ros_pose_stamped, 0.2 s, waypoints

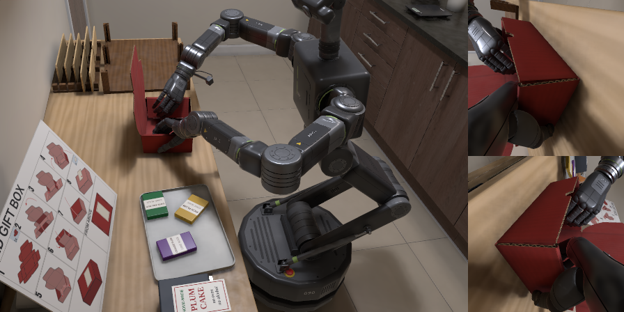R 577 -105 26, 64 -2 -77, 3 100 0, 41, tips 15 20 125, 21 77 125, 4 74 125, -12 72 121, -28 74 109. L 581 99 19, 68 4 -74, 1 100 7, 6, tips 13 -38 124, 20 -60 124, 4 -58 125, -13 -58 122, -28 -61 109. Base. Camera 559 1152 853, -16 -76 -63, -99 14 7
right_pose: {position: {x: 0.5770, y: -0.1050, z: 0.0262}, orientation: {x: 0.013, y: 0.941, z: -0.007, w: 0.339}}
right_gripper: {position: 0.0407}
right_thumb: {thumb_x: 0.0150, thumb_y: 0.0197, thumb_z: 0.1247}
right_index: {index_x: 0.0208, index_y: 0.0769, index_z: 0.1254}
right_middle: {middle_x: 0.0040, middle_y: 0.0740, middle_z: 0.1251}
right_ring: {ring_x: -0.0124, ring_y: 0.0717, ring_z: 0.1215}
right_little: {little_x: -0.0278, little_y: 0.0736, little_z: 0.1092}
left_pose: {position: {x: 0.5811, y: 0.0992, z: 0.0194}, orientation: {x: 0.018, y: 0.931, z: 0.030, w: 0.363}}
left_gripper: {position: 0.0058}
left_thumb: {thumb_x: 0.0128, thumb_y: -0.0382, thumb_z: 0.1236}
left_index: {index_x: 0.0202, index_y: -0.0600, index_z: 0.1237}
left_middle: {middle_x: 0.0038, middle_y: -0.0581, middle_z: 0.1255}
left_ring: {ring_x: -0.0128, ring_y: -0.0580, ring_z: 0.1215}
left_little: {little_x: -0.0278, little_y: -0.0611, little_z: 0.1089}
base: {forward: 0.0000, left: 0.0000, turn_left: 0.000}

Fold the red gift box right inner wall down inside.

right_pose: {position: {x: 0.5781, y: -0.1112, z: 0.0242}, orientation: {x: 0.021, y: 0.939, z: 0.008, w: 0.342}}
right_gripper: {position: 0.0088}
right_thumb: {thumb_x: 0.0172, thumb_y: 0.0468, thumb_z: 0.1176}
right_index: {index_x: 0.0209, index_y: 0.0608, index_z: 0.1221}
right_middle: {middle_x: 0.0040, middle_y: 0.0653, middle_z: 0.1233}
right_ring: {ring_x: -0.0124, ring_y: 0.0670, ring_z: 0.1215}
right_little: {little_x: -0.0278, little_y: 0.0690, little_z: 0.1092}
left_pose: {position: {x: 0.5815, y: 0.0988, z: 0.0114}, orientation: {x: 0.020, y: 0.931, z: 0.033, w: 0.363}}
left_gripper: {position: 0.0000}
left_thumb: {thumb_x: 0.0160, thumb_y: -0.0510, thumb_z: 0.1194}
left_index: {index_x: 0.0205, index_y: -0.0610, index_z: 0.1242}
left_middle: {middle_x: 0.0047, middle_y: -0.0542, middle_z: 0.1232}
left_ring: {ring_x: -0.0125, ring_y: -0.0562, ring_z: 0.1205}
left_little: {little_x: -0.0276, little_y: -0.0603, little_z: 0.1086}
base: {forward: 0.0000, left: -0.0002, turn_left: -0.001}
